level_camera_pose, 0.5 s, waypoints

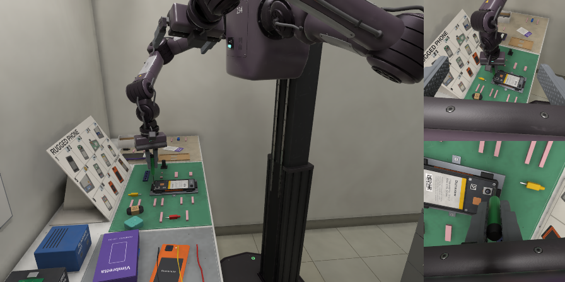R -228 437 948, 0 100 0, -92 0 -40, 14. L -74 5 700, -42 45 79, 90 13 41, 110. Base. Camera 562, 0 34 94, 100 0 0
R443609487500600500408500460014 L482501425458545579590513541110 B500500500

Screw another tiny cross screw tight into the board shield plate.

R443611487499600500408499460000 L481501425458545579590513541110
